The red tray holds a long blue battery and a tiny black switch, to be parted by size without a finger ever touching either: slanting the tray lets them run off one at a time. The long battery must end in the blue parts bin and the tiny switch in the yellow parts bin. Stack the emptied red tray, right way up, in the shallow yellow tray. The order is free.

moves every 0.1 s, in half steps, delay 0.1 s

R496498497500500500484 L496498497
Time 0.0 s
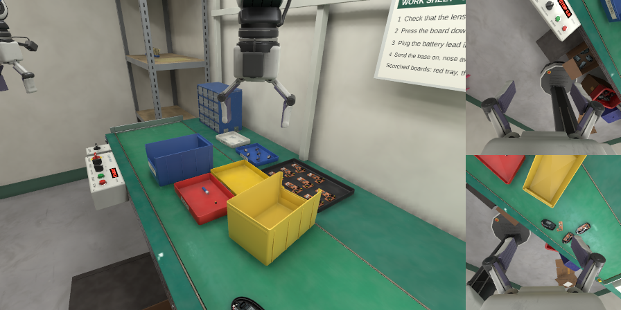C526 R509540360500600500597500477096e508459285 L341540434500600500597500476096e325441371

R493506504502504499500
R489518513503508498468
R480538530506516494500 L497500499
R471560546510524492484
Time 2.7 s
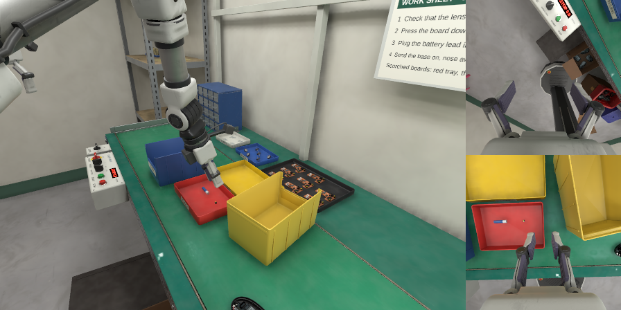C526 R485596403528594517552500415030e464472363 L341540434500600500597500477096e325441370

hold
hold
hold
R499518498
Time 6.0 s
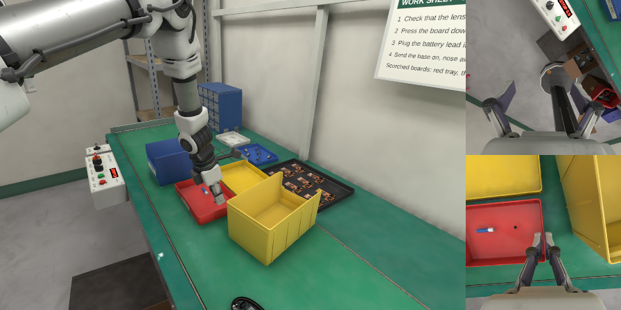C526 R488613403523597512545500411000e468488368 L341540434500600500597500477096e325441370

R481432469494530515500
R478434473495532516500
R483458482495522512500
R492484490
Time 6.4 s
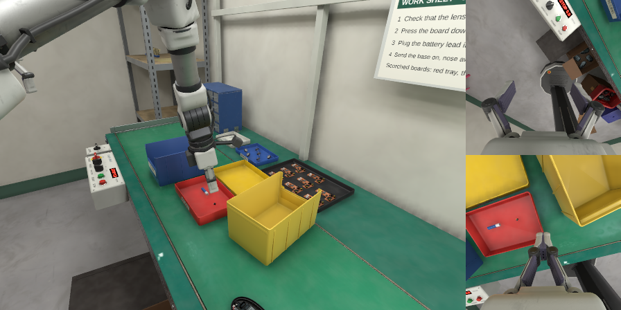C526 R484599398515599505526501403000e469475362 L341540434500600500597500477096e325441370

hold
R499500498500500500530
R500504500501496497500
R503512501502490495500
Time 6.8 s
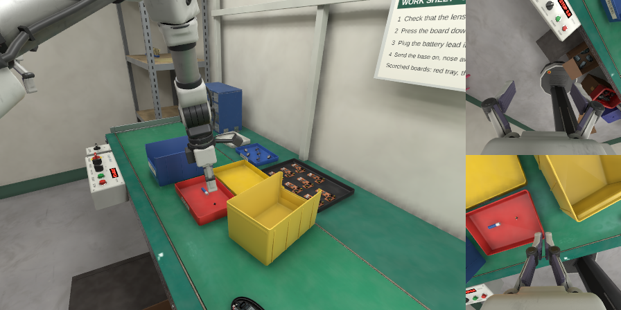C526 R484599398514599504525500403025e469474361 L341540434500600500597500477096e325441370

R505522504504484491500
R507532508505478488500
R506536510505476488500
R507536508505478488500
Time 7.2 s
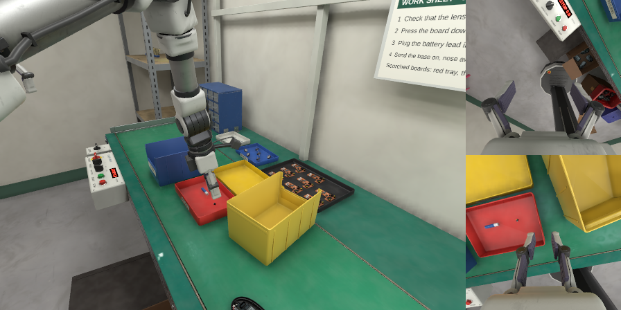C526 R485605400520597509539500408030e468480365 L341540434500600500597500477096e325441370

R507534508505480488500
R506536506506482490500
R506552506505488493500
R507570505503494496500
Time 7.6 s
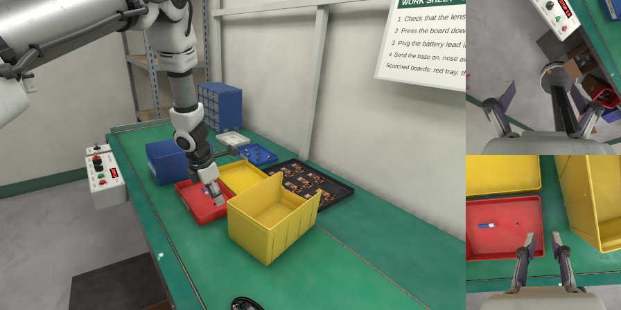C526 R487615402526596515550500413030e467488368 L341540434500600500597500476096e325441370

R506568503501496497500
R504552500
R502532499
R501518497
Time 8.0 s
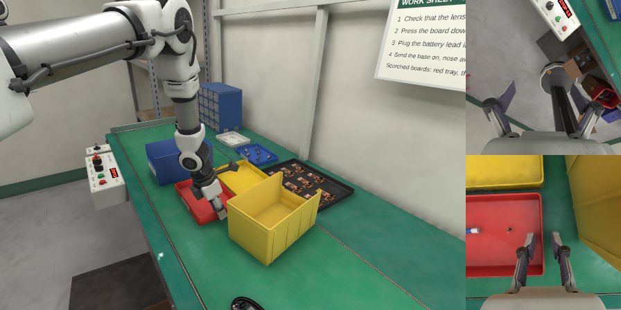C526 R488626403526595515551500414030e467498371 L341540434500600500597500477096e325441370

R501510497
hold
hold
hold
R498498497500500500470
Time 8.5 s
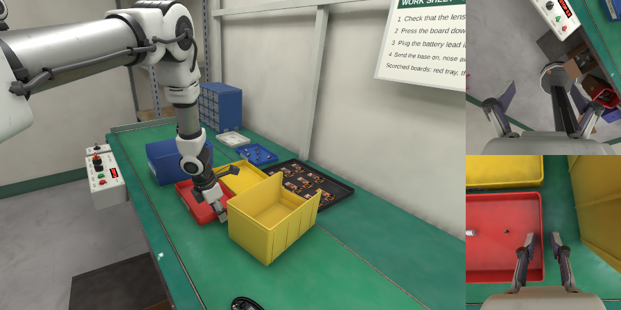C526 R488628403526595515551500414030e467501371 L341540434500600500597500477096e325441370

hold
hold
hold
hold
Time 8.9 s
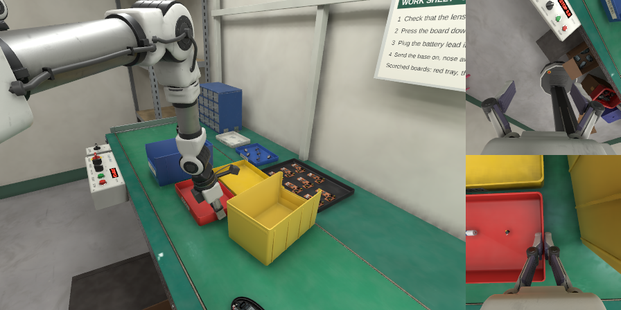C526 R488628404526595515551500414002e467501371 L341540434500600500597500477096e325441370

hold
R497494495
R497484495501500502500
R497470495499502503500
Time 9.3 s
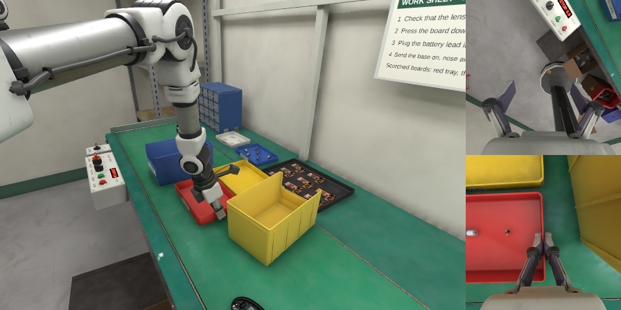C526 R488627403526595515551500414002e467500371 L341540434500600500597500477096e325441370

R497452495497504506500
R493438492498506508500
R485434485496514509500
R478434480496522509500
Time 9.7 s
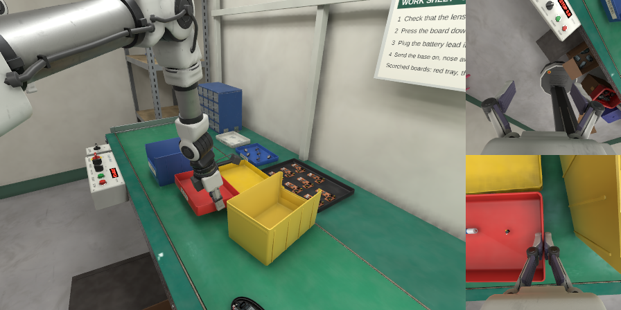C526 R487615403522597512546500411002e468489368 L341540434500600500597500477096e325441370

R470432478495528512500
R467430477495532512500
R464430481496534514500
R462436485497534515500
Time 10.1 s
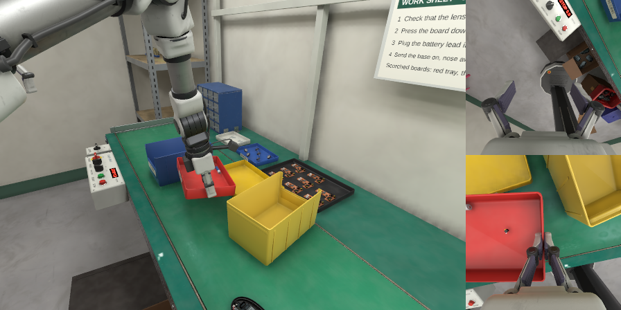C526 R481601399516599504526500403002e465476364 L341540434500600500597500477096e325441370

R460440495496532518500
R457446505496530523500
R452450520498526529500
R449456531499522530500
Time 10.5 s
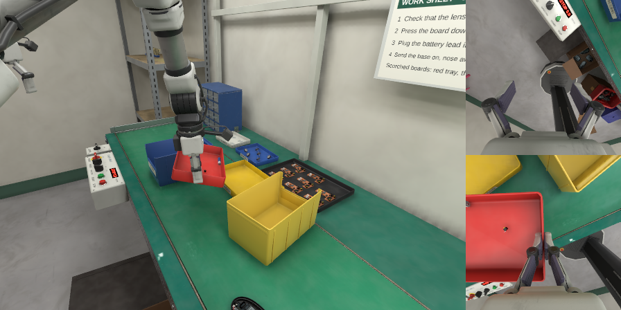C526 R472590400501600499505499400002e462468361 L341540434500600500597500477096e325441370

R447460541501520534500
R447466548504516537500
R448472551505512538500
R449478556505510538500
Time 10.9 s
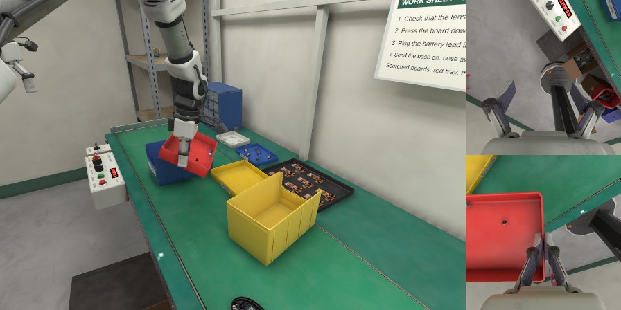C526 R461583410477597501493499400002e461468361 L341540434500600500597500477096e325441370

R448480559506510540500
R446484560506508540500
R446484560506508540500
R445486558505508538500
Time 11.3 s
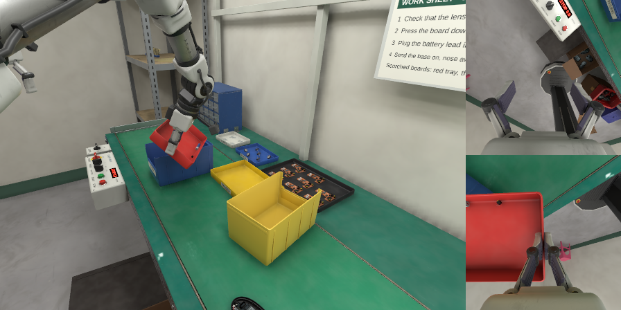C526 R451580421454589505489500401002e461474364 L341540434500600500597500477096e325441370

R442490557507510537500
R438492557508510539500
R436496558508510539500
R435500556507510537500
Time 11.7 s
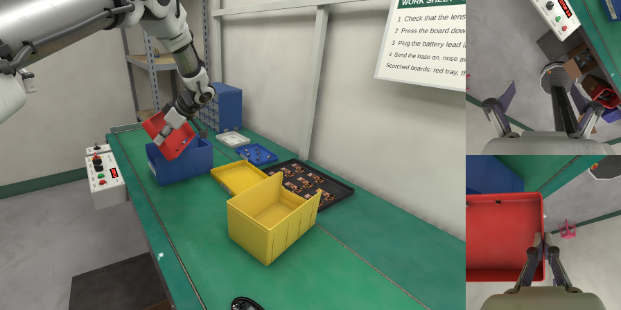C526 R439578434432573511483499401002e460484370 L341540434500600500597500477096e325441370

R441504551509510534500
R450504542508510527500
R464502527506508519500
R477500513502504512500
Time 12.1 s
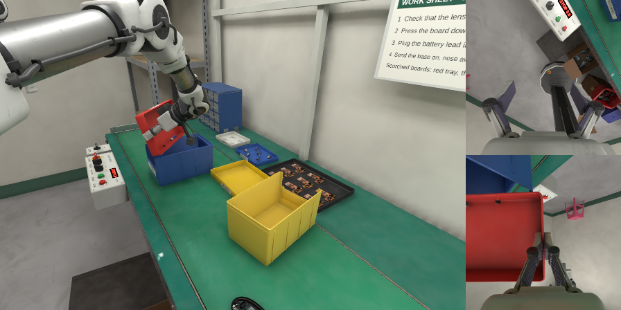C526 R428579445419556519477500403002e456497374 L341540434500600500597500476096e325441370

hold
hold
hold
R503498496503500505500
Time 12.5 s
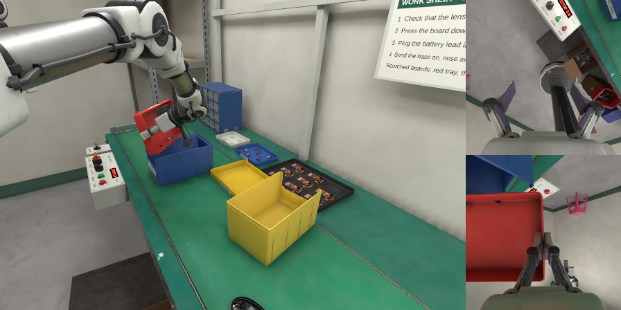C526 R426579446417553520476499403002e455500375 L341540434500600500597500477096e325441370

R506498494506500510500
R510500490507500517500
R514500488507500521500
R516502487507500526500
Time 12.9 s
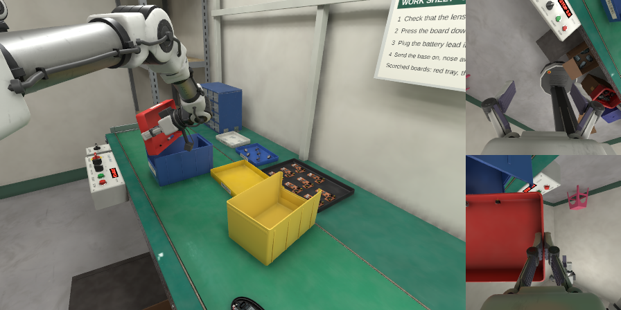C526 R428579445412543522476500403002e459504375 L341540434500600500597500477096e325441370

R517500489506500527500
R515500490506500527500
R514500492506500524500
R510500494506500519500
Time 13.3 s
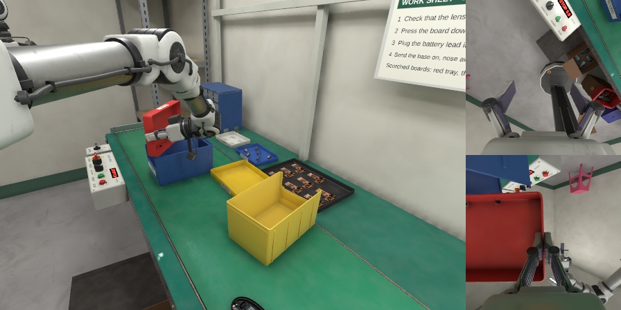C526 R431580443406527523476500403002e462511374 L341540434500600500597500477096e325441370

R506498494505502513500
hold
hold
hold
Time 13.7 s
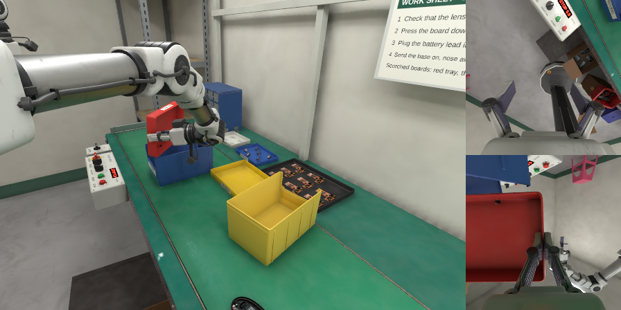C526 R432580443405519524475500403002e464517374 L341540434500600500597500477096e325441370

R499498498
hold
hold
hold
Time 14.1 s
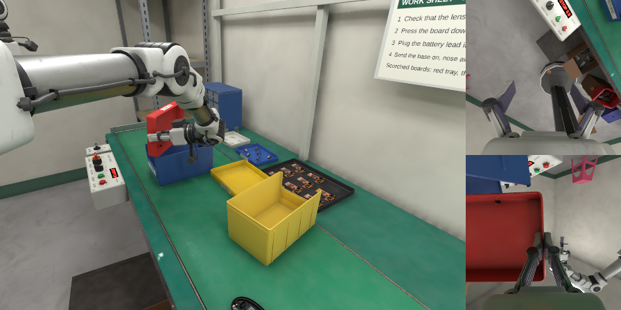C526 R432580443405519524475500403002e464517374 L341540434500600500597500476096e325441370

hold
hold
R498496497
hold
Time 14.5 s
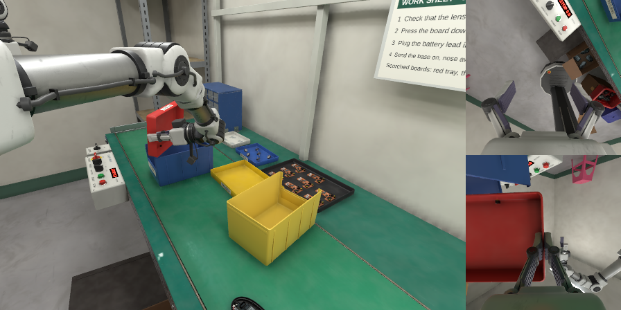C526 R432580443405519524475500403002e464517374 L341540434500600500597500477096e325441370

R499496498
hold
hold
hold
R494496497499500494500
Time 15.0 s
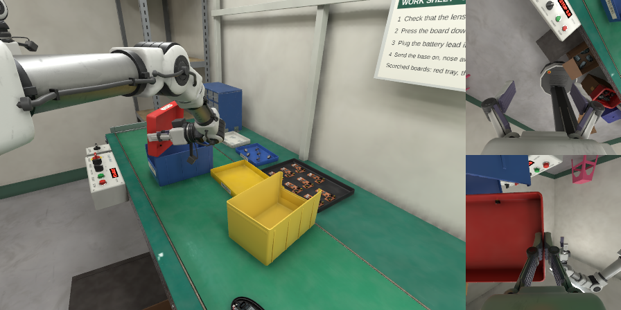C526 R432580443405519524475500403002e464517374 L341540434500600500597500477096e325441370

R490496499497500486500
R489494497495500475500
R498492488494502469500
R530490467494504473500
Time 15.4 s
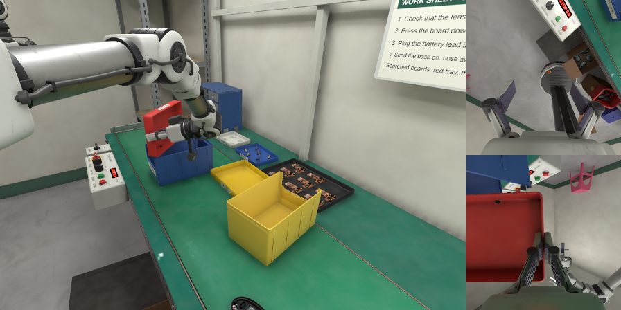C526 R431579443409534524474500403002e462507374 L341540434500600500597500477096e325441370

R566492445497506483500
R587494434500508491500
R589496434501508497500
R589496434500508500500
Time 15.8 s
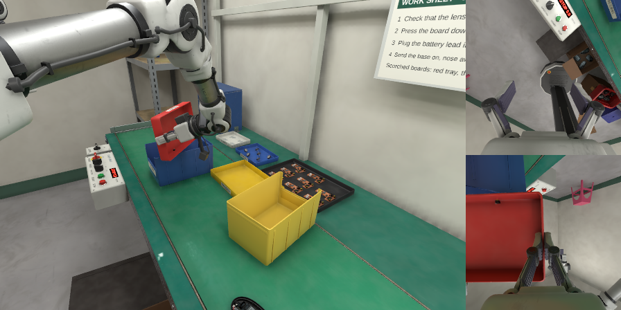C526 R444578432414542528469500405002e470497369 L341540434500600500597500476096e325441370

R587496434501510502500
R584496433501512502500
R583498431501512502500
R582498429501514502500
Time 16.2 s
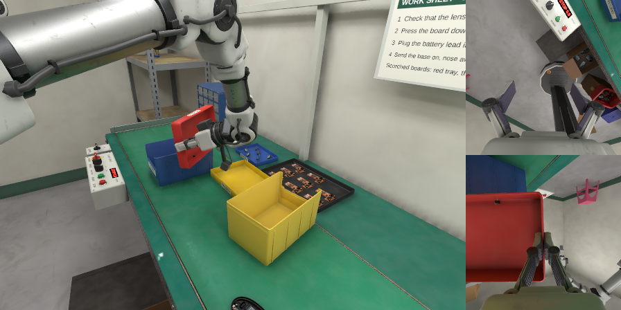C526 R464578417416540536460500408002e491492355 L341540434500600500597500477096e325441370

R582498429501516502500
R581498428501518502500
R578498427503520501500
R577498425503522501500
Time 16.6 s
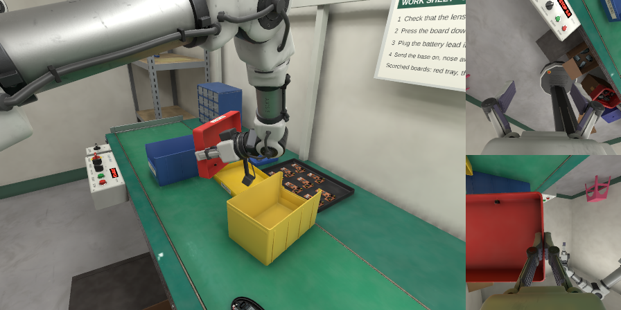C526 R479578404420539546450500414002e503491342 L341540434500600500597500476096e325441370

R576498423502522503500
R578498422503524505500
R576500423507522508500
R571502431514520513500
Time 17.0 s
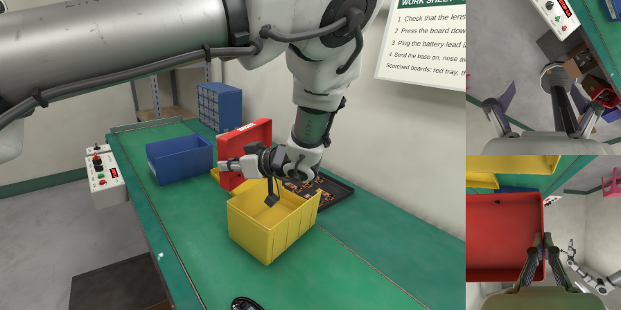C526 R498578387429534561435500424002e521495310 L341540434500600500597500477096e325441371

R560502439520514519500
R543504458523508524500
R526504472523504526500
R515504482524502523500
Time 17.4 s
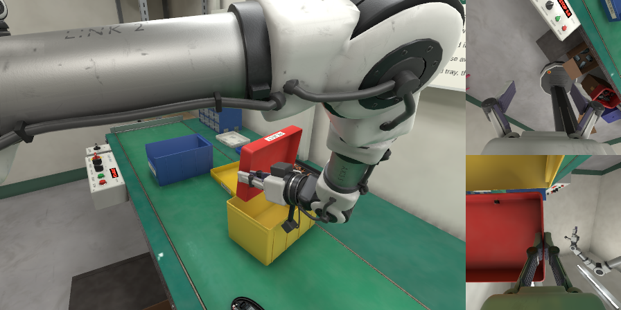C526 R507580377430513570430500429002e524505305 L341540434500600500597500477096e325441371

R514502483523500521500
R512502484522500520500
R510502485521500521500
R508502486520500519500
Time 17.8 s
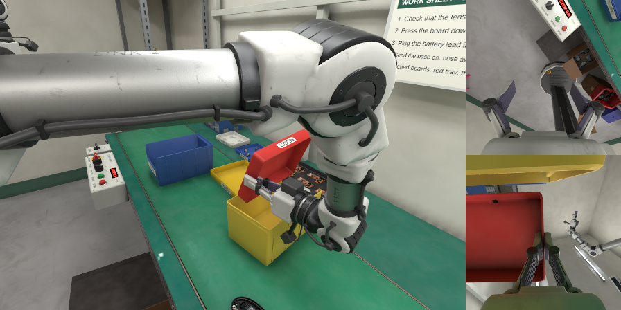C526 R511581374429491570429500429002e521514315 L341540434500600500597500476096e325441371

R507500487518500515500
R504500491514500513500
R501500493509500509500
R500498496505500504500
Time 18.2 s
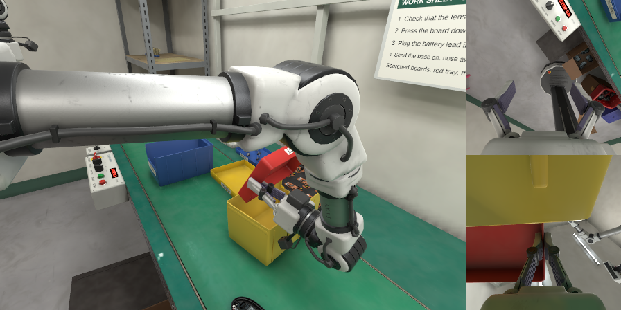C526 R512582373431478569430500429002e519522321 L341540434500600500597500477096e325441371

hold
hold
hold
hold
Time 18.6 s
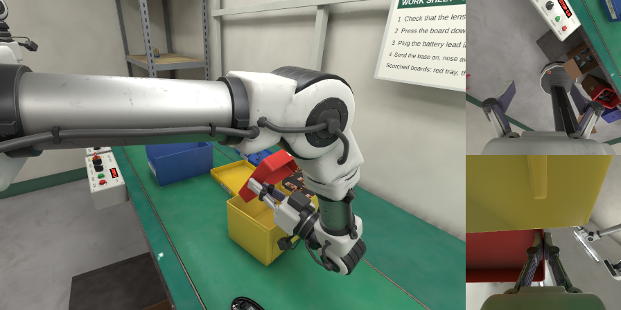C526 R512581373431477569430500429002e519523321 L341540434500600500597500477096e325441371

hold
R497496499
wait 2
R495494503499498494500
R496492509495496487500
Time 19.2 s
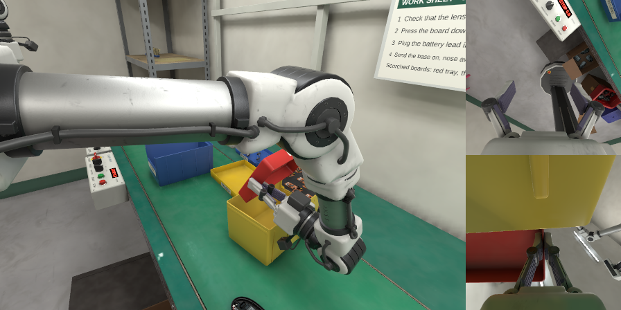C526 R512581373431477569430500429002e519522321 L341540434500600500597500476096e325441371

R495490516492492477500
R496488521489490472500
R499486523489488467500
R501486522490488465500
